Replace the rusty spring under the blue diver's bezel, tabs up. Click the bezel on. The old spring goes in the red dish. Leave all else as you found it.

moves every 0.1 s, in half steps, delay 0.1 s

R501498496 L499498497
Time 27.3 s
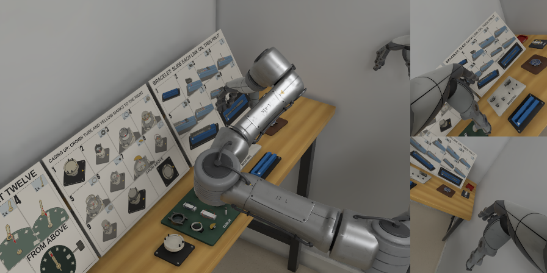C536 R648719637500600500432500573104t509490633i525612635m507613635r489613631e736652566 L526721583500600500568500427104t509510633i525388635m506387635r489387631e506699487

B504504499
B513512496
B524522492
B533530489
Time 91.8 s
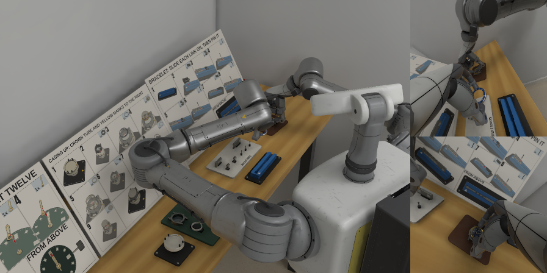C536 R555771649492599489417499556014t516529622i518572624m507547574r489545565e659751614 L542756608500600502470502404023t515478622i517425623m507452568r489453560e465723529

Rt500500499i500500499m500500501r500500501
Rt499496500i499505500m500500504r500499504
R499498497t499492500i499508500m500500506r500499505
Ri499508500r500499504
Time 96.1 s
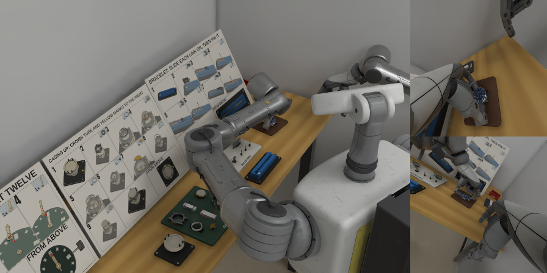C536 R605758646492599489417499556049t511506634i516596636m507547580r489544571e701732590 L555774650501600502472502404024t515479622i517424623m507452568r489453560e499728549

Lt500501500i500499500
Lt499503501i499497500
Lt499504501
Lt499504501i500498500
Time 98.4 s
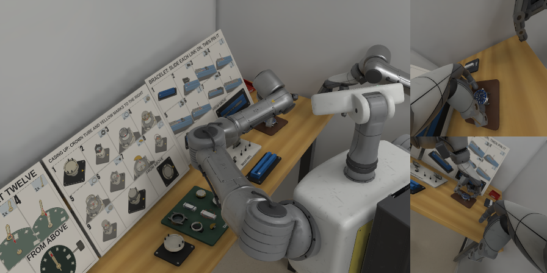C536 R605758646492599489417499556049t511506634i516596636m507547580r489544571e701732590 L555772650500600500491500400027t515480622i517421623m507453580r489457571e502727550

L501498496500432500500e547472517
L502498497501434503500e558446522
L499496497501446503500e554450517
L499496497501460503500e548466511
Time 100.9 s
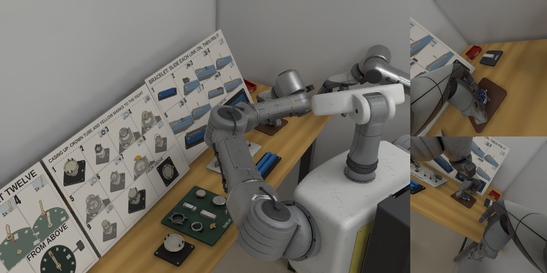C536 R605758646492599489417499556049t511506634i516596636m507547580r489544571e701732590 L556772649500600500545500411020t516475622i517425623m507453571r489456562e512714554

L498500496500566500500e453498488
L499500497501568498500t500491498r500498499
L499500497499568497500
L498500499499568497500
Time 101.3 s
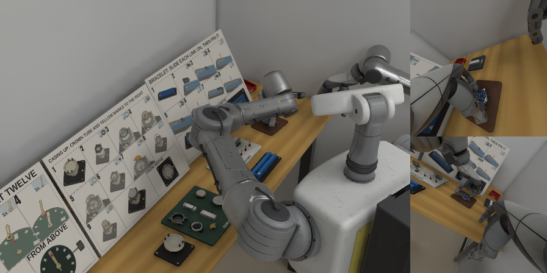C536 R605758646492599489417499556049t511506634i516596636m507547580r489544571e701732590 L555772649499600500500500400020t516475622i517425623m507452568r489454561e502713552

L498500499501568498500
L499500497501568498500
L499500497498568499500
L499500497498564499500
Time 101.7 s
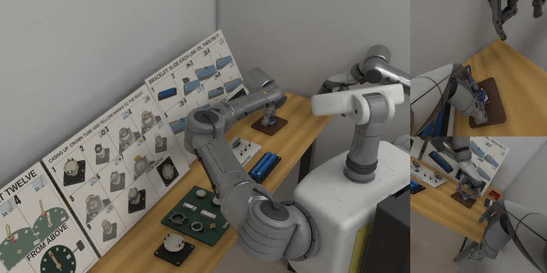C536 R605758646492599489417499556049t511506634i516596636m507547580r489544571e701732590 L555772650500600501452500412020t515475622i517425623m507452568r489453560e499715550

L502500497500554500500
L502500497500540500500t500493498i501506498
L502500494498522499500t500498500i500502500
Lt500501500i500499500
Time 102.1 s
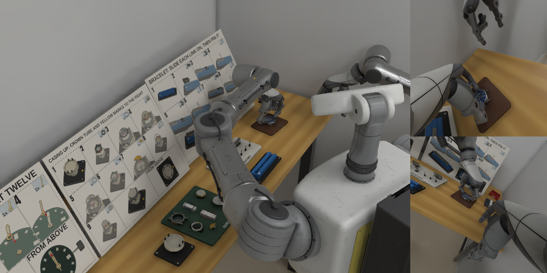C536 R605758646492599489417500556049t511506634i516596636m507547580r489544571e701732590 L555772650500600500422500438020t515475622i517426623m507452568r489453560e506718553

hold
L501500496t500501500i500498500
Lt500502500
Lt499504500i499496500
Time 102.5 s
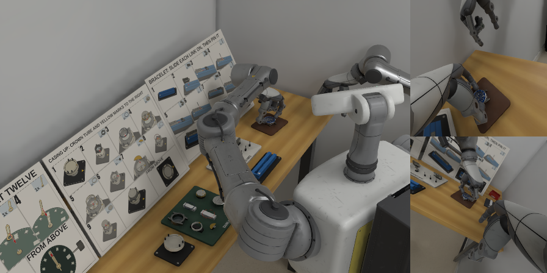C536 R605758646492599489417499556049t511506634i516596636m507547580r489544571e701732590 L555772650500600500420500440021t515476622i517425623m507452568r489453560e507718553

Lt499505500
Lt500503500i500497500m500501502r500501502
Lt500501500i500498500m500501506r500503506
Lt500499500i500499500m500500506r500503507
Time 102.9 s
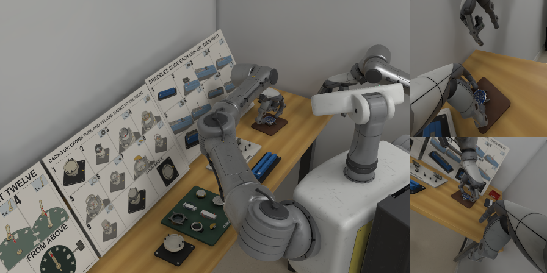C536 R605758646492599489417499556049t511506634i516596636m507547580r489544571e701732590 L555772650500600499420500440028t515480622i517420623m507452569r489453561e507718553

Lm500500507r500502507
Lm500500506r500501505
Lr500500503
Lm500500502
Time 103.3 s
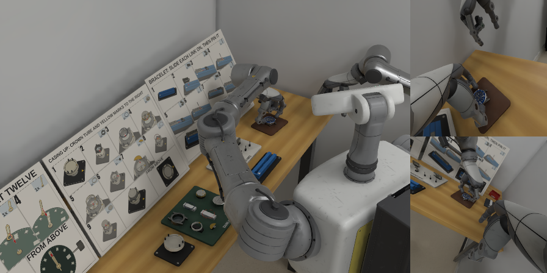C536 R605758646492599489417499556049t511506634i516596636m507547580r489544571e701732590 L555772650500600499420500440027t515480622i517419623m507453578r489457570e507718553

L498496496503498499500m500500501r500500501
L498494496503488499500
L498494496500476500500
L498494496500464500500e479482496
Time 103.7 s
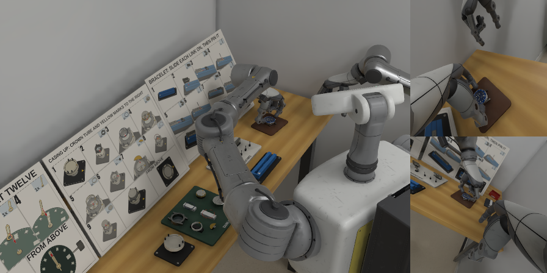C536 R605758646492599489417499556049t511506634i516596636m507547580r489544571e701732590 L555772650500600501421500439027t515480622i517419623m507453580r489457571e505718552

L499496497500454500500
L501498496500438500500
L501500496500424500500e489492498
L501498496502414501500
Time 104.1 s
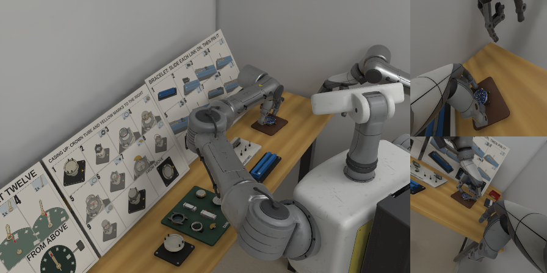C536 R605758646492599489417499556049t511506634i516596636m507547580r489544571e701732590 L555771650500600499449499414027t515480622i517419623m507453580r489457571e500713551

L502498497502406501500
L502496497503404499500e551494517
L502498497502404501500
L499498497501416503500e583488520
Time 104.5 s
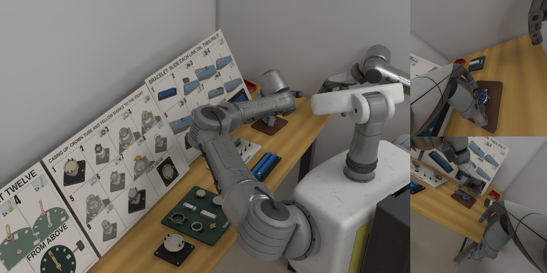C536 R605758646492599489417500556049t511506634i516596636m507547580r489544571e701731590 L555771650501600500513500401027t515480622i517419623m507453580r489457571e504712552

L501500496499436502500e579472515
L499496497499460502500
L499494497499482502500
L499498494499494502500
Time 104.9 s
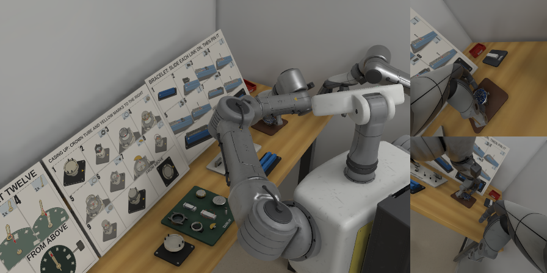C536 R605759646492599489417499556049t511506634i516596636m507547580r489544571e701732590 L555771650500600500558500418027t515480622i517419623m507453580r489457571e517708555

hold
L499498497
hold
hold
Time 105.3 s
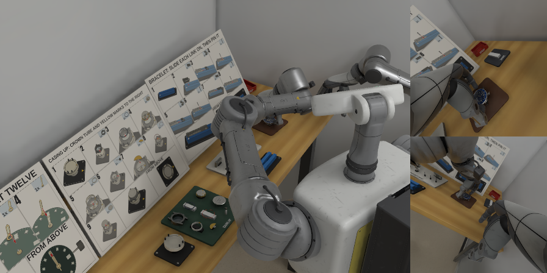C536 R605758646492599489417500556049t511506634i516596636m507547580r489544571e701732590 L555771650500600500560500420027t515480622i517419623m507453580r489457571e519708555

L498500496
L497502498i500501500
Lt500496500i500504500
Lt501495500i501505500
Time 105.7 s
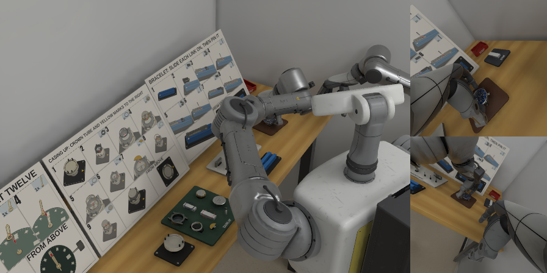C536 R605758646492599489417499556049t511506634i516596636m507547580r489544571e701732590 L555772650500600500560500420027t515480622i517420623m507453580r489457571e519708555

Li501505500
Lt501496500i501505500
L499498497t500499500i499500500
Lt500498499i500502499r500500499
Lt500496499i500504498m500500497r500500497
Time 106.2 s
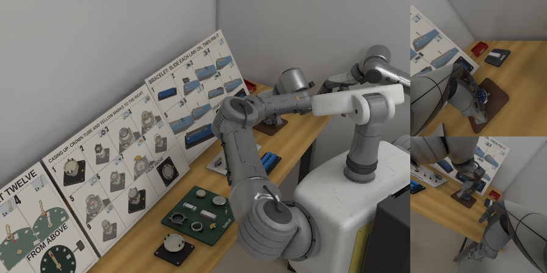C536 R605758646492599489417499556049t511506634i516596636m507547580r489544571e701732590 L555772650500600500560500420020t515475622i517425624m507453580r489457571e519708555

Lt500496499
Lt500495499i501505499m500500496r500500497
Lt500495499m500500497r500500497
Lt500495499m500500497r500500497
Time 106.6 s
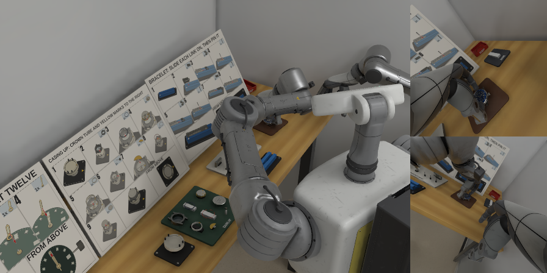C536 R605758646492599489417499556049t511506634i516596636m507547580r489544571e701732590 L555772650500600500560500420020t516475622i517425623m507453577r489457568e519708555

Lt500495499m500500497r500499498
Lt500494499i500506499m500500497r500499498
L499498497501502498500t500493499m500500497r500499497e504494501
L499496497501506498500e500492500
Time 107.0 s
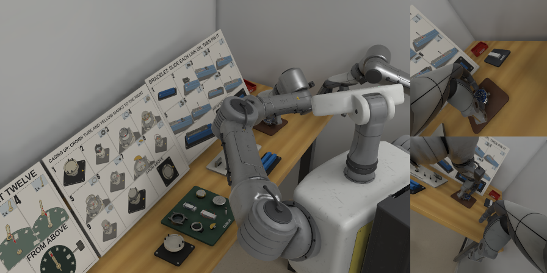C536 R605758646492599489417499556049t511506634i516596636m507547580r489544571e701732590 L555772650500600500560500420020t516475622i517425623m507453573r489456565e519708555

L501496496500516500500t500493499i501507498m500499497r500499498e488498497
L499496497500528500500t500495499i501505498r500499498
L499496497500544500500t500497499i501503499m500499499r500499499
L498496496500560500500t500497499m500500502r500500501
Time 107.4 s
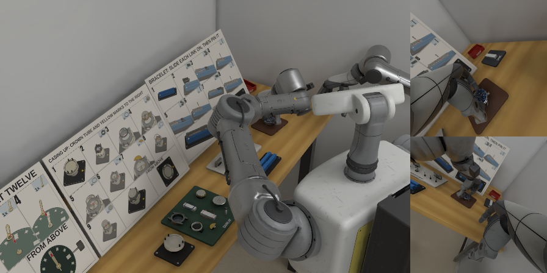C536 R605759646492599489417499556049t511506634i516596636m507547580r489544571e701732590 L555771650500600500553500415020t516474622i517425624m507452569r489455562e515707555

L498496496501570498500t500496499r500500502
L499498497501572498500t500496499i500504499e455508489
L499498497501570498500t500495499i500505498
L501498496501570498500t500494499i500506498m500500499r500500499
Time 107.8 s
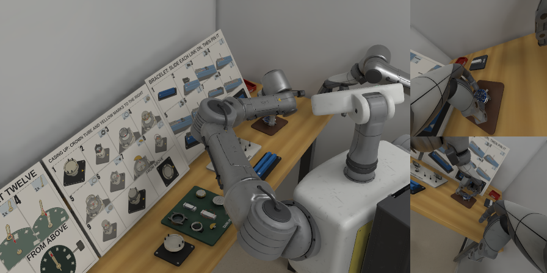C536 R605758646492599489417499556049t511506634i516596636m507547580r489544571e701732590 L555771650499600500510500401020t516474622i518425624m507452571r489454563e504707552

L498498496499570497500t500494499m500500498
L499496497499572497500t500493499i501507498r500499498
L498496499501572498500t500493499m500500498
L499496497500570500500t500492498
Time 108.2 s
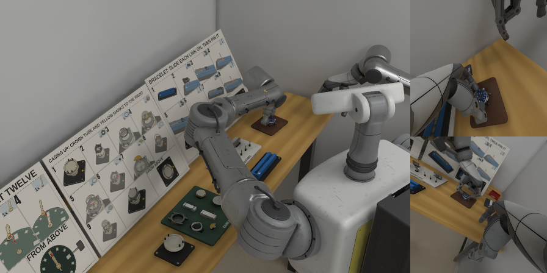C536 R605758646492599489417499556049t511506634i516596636m507547580r489544571e701732590 L555771650499600500459500409020t516474622i517425624m507452569r489454562e500710551

L501498496500560500500t500492498i501507498r500500499
L502498494498546499500e563516518
L502498494498530499500
L501496496500514500500e535492509
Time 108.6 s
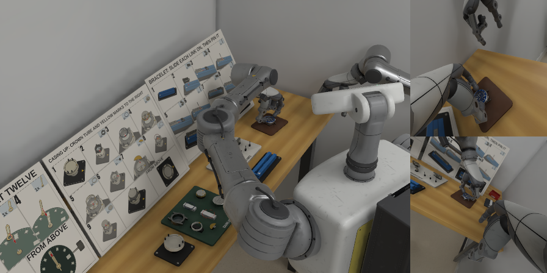C536 R605759646492599489417500556049t511506634i516596636m507547580r489544571e701732590 L555771650500600500420500440020t516474623i517425624m507452568r489454560e508715553

L499496494500504500500t500493498
Lt500495499i501505499
Lt500497499i501504499m500500502r500501502
L501498496t500497499m500500503r500501503
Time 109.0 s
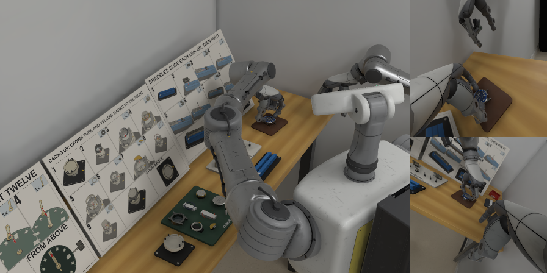C536 R605758646492599489417499556049t511506634i516596636m507547580r489544571e701732590 L555771650500600500416500446020t516474622i517425624m507452568r489454560e511714554

Lt500496499m500501504r500501503
L501498496500506500500t500496499r500501502
L501498496500514500500
L501500496500514500500
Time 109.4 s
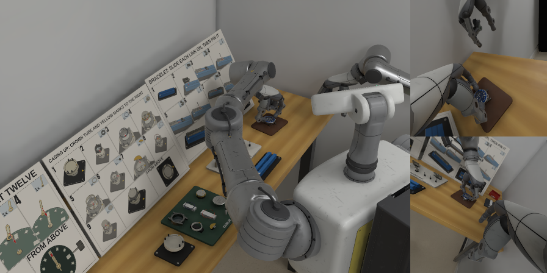C536 R605758646492599489417500556049t511506634i516596636m507547580r489544571e701732590 L555771650500600500415500447019t516475622i518426624m507453572r489455564e513714554

L502502494t500496499i500503499r500500501
L500502493t500498500i500501500
Lt500499500i500499500r500500499
Lt500501500r500500499
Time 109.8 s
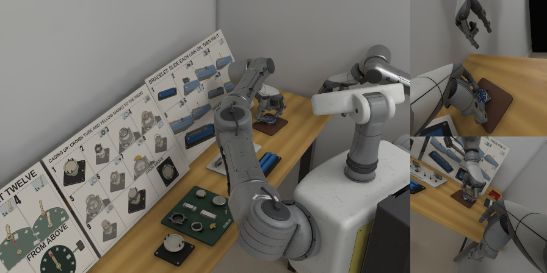C536 R605758646492599489417499556049t511506634i516596636m507547580r489544571e701732590 L555772651501600500412500453020t515475622i518426624m507453572r489455565e518715555

Li500499500
Lt500502500i500498501
Lt500503500i500497501
Lt499507500i499492500m500500501r500500501
Li499492500m500500504r500501504
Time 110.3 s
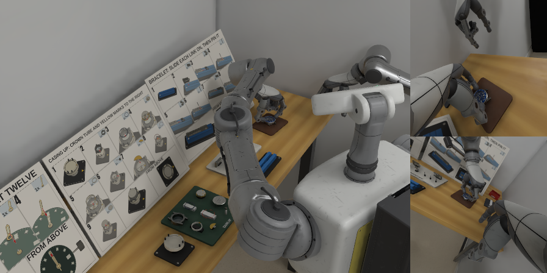C536 R605758646492599489417499556049t511506634i516596636m507547580r489544571e701732590 L555772651500600499412500453022t515477622i518424624m507453572r489455564e518715555

Lt500502500i499496500m500500506r500501506
Lt500499500i499500500m500500505r500501505
L499494494502494501500m500500503r500500503
L499494494503486499500i500501500m500500502r500500502
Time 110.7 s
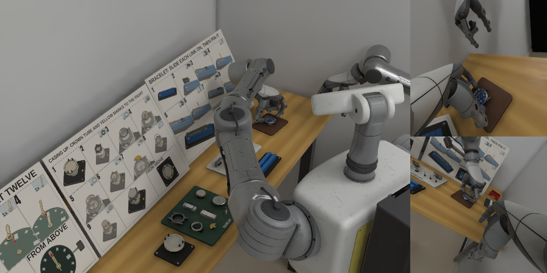C536 R605758646492599489417499556049t511506634i516596636m507547580r489544571e701732590 L555772651500600499412500453030t514481622i516417624m507453578r489457569e518715555

L499494494501478498500
L499496494501470498500
Re498500503 L501496496501466498500e461480491
L501498496501464498500
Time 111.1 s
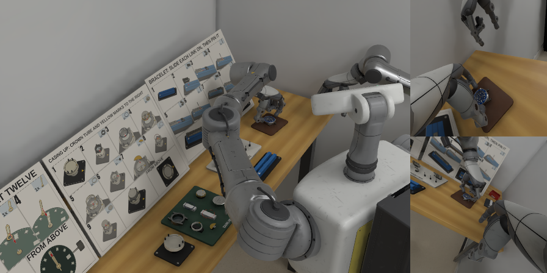C536 R605758646492599489417499556049t511506634i516596636m507547580r489544571e701732590 L555771651500600500420500439029t515480622i516418624m507453580r489457571e509714553

L501498496501466498500
L501500496503468499500
L501502496503476499500
L501500496501488498500
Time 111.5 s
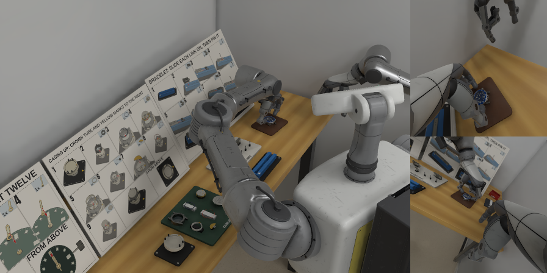C536 R605758646492599489417499556049t511506634i516596636m507547580r489544571e701732590 L555772651501600501438501421029t515480622i516418624m507453580r489457571e502708552

hold
hold
hold
L501496498i500501500
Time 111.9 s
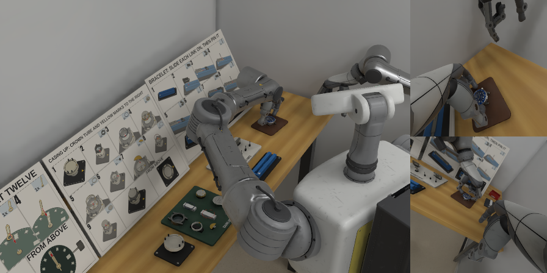C536 R605758646492599489417499556049t511506634i516596636m507547580r489544571e701732590 L555772651501600501443502418029t515480622i516418624m507453580r489457571e502706551

Lt501496500i501504500
Lt501493500i501505500
Lt502491500i501505500
Lt500501500i500505500
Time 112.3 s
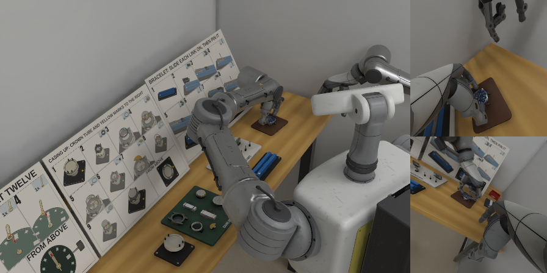C536 R605758646492599489417499556049t511506634i516596636m507547580r489544571e701732590 L555772651501600501443502418022t515476622i517422624m507453580r489457571e502707551

Lt500501500i500501500
Lt500496499i500505498m500500499r500500499
Lm500500497r500500497
Lt501494499i501505499
Lt500495499m500500497r500499497
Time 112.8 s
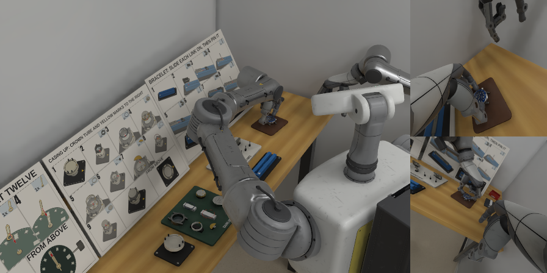C536 R605758646492599489417499556049t511506634i516596636m507547580r489544571e701732590 L555772651501600501443502418020t516475622i517425623m507453579r489457570e502707551

Lt500495499
Lt500495499m500500498
Lt501493499i501506498r500500499
hold
L501504496t501492498i501508497m500500498r500500498
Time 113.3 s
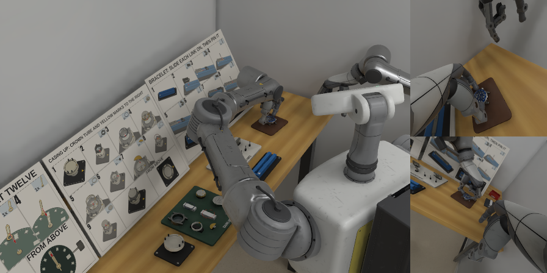C536 R605758646492599489417499556049t511506634i516596636m507547580r489544571e701732590 L555772651501600501443502418019t516474622i518425623m507453575r489456567e502707551

L501508496t501491498i501509497r500499498
L501510496t500490498m500499497r500499498
L499512497t501489498i502510497r500499498
L499516497t501488498i502511497m500500498
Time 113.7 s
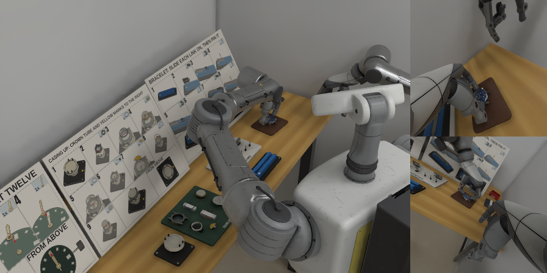C536 R605758646492599489417499556049t511506634i516596636m507547580r489544571e701732590 L555772651501600502443502418019t516474622i517425623m507453573r489455565e502707551

L499520497t501488498i502512497r500500498
L501522496t501487497m500500498
L501524496t501486497i502513496
Lt501486497i502514496m500499498r500499499
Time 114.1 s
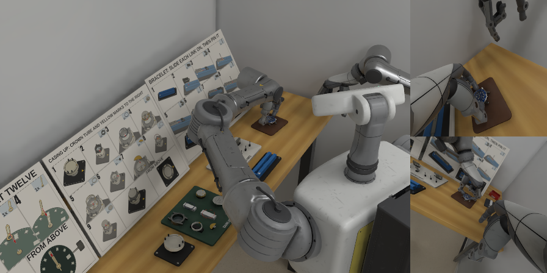C536 R605758646492599489417499556049t511506634i516596636m507547580r489544571e701732590 L555772651501600502443503418020t516475621i518425623m507452570r489455562e502708551

Lt501488499i501511498
Lt501493500i501507499m500500501
Lt500494500i500505500m500501503r500501502
Lt500494500m500501504r500502503
L499522494
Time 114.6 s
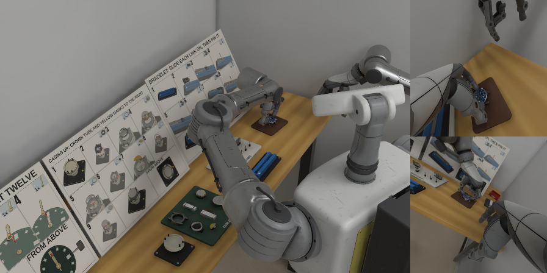C536 R605758646492599489417499556049t511506634i516596636m507547580r489544571e701732590 L555772651502600502443503418020t516475621i517425622m507452570r489454562e502708551

Lt500494500m500500503r500501503
L499514494
L499508497
L499504497
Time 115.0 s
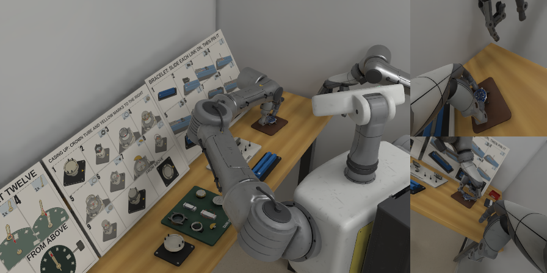C536 R605758646492599489417499556049t511506634i516596636m507547580r489544571e701732590 L555772651502600502443503418020t516475621i517425622m507453574r489456566e502708551

L499498494e508492503
L499496494e506494502
L501496496500498500500
L499496494500490500500t500493499i501506498
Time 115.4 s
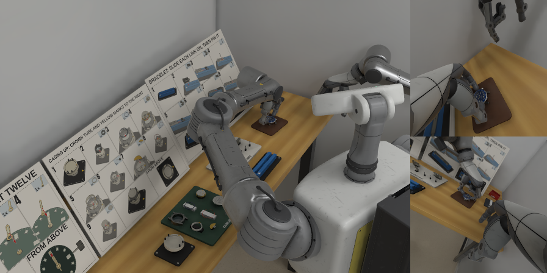C536 R605759646492599489417499556049t511506634i516596636m507547580r489544571e701732590 L555772651502600501443502418020t516474622i517425623m507452574r489456566e502706551

L499496494502480501500t500492499i501507498m500500499r500500499
L500496493502470501500t500492498i501508497r500499499
L501496491500466500500t501491498i502509497m500500498r500499498
L499496490500464500500t501490498i502510497m500500498
